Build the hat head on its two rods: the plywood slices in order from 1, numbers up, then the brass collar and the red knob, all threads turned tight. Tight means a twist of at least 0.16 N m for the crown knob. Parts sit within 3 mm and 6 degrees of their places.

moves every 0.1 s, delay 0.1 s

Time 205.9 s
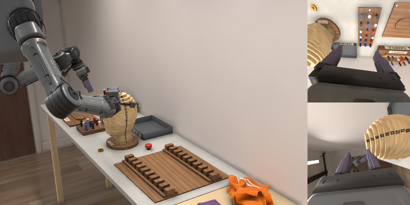C518 R451629698502500600500600500046e420596564 L407643768532594511467500594094e315619723

R499493491
hold
R500500500
hold
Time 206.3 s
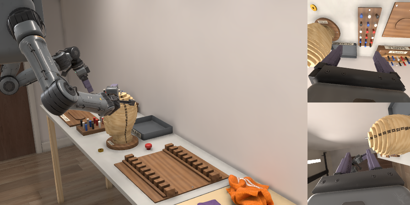C518 R451625693501500600500600500046e419592560 L407643768532594511467500594094e315619723

hold
R499500501500499501500
R498499503500499502500
R497497506500498505500e506498502
R494496509499497508500e508498504
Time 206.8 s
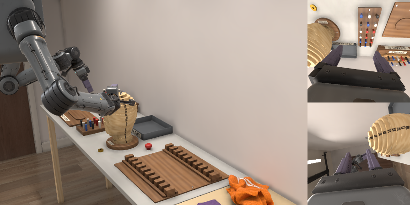C518 R451625693501500600499600500046e419592560 L407643768532594511467500594094e315619723

R493495512498497510500e508499505
R490495514498496513500e510499506
R488493516497495515500e512499508
R486493518495494517500e513499509
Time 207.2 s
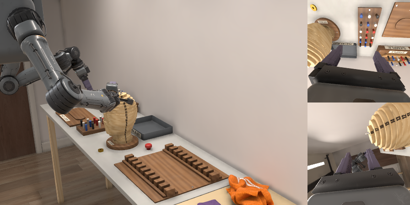C518 R447623698495502600483599497046e423591562 L407643768532594511467500594094e315619723

R483492519494493518500e515498511
R481492519493493520500e517496511
R479492518491493521500e519495512
R476493517489494521500e520493513
